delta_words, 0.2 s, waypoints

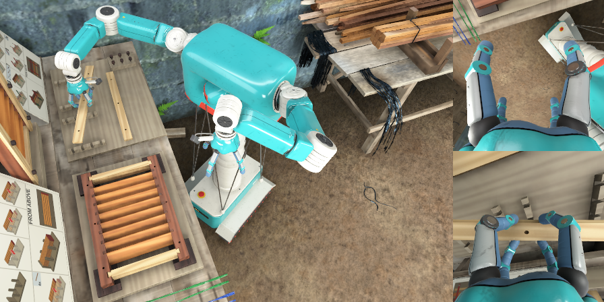R -538 1134 1055, 1 100 1, -63 2 -78, 49, tips 0 -30 123, 31 0 122, 0 32 122, -32 0 123. L 45 911 630, 0 100 0, -79 0 61, 126, tips 0 73 123, 73 0 123, 0 -73 123, -73 0 123. Base. Camera 1253, 5 81 58, 100 -6 0

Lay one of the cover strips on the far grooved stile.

R left 13 near 9 cw 4 close 14t500511496i486500495m500486496r515500495 L right 0 tipaway 0 B500500501
